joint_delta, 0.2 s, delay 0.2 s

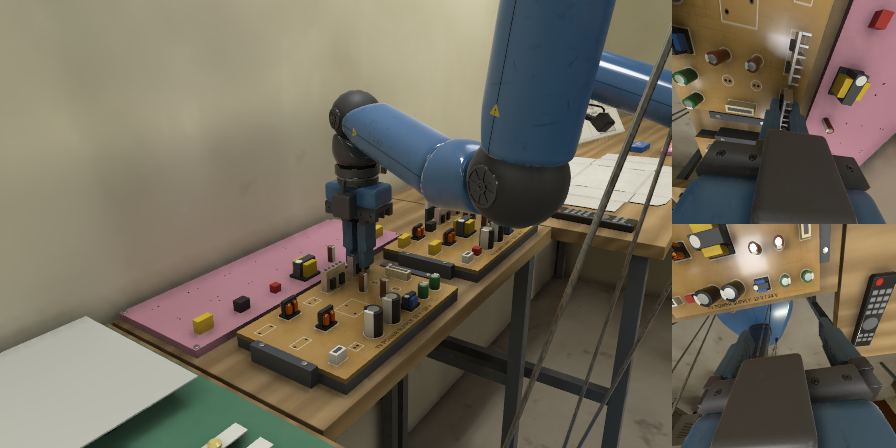R joints 13 -32 137 0 -105 -13, 230 -250 93, 0 0 -100, 0 -100 0, 94. L joints -24 1 100 0 -101 114, 412 67 36, 0 0 -100, 100 0 0, 15. Torso joints 744. Camera -67 723 382, 59 -74 -34, -79 -61 -4

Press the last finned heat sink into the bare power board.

R500500499500500500500 L500500500500499500515
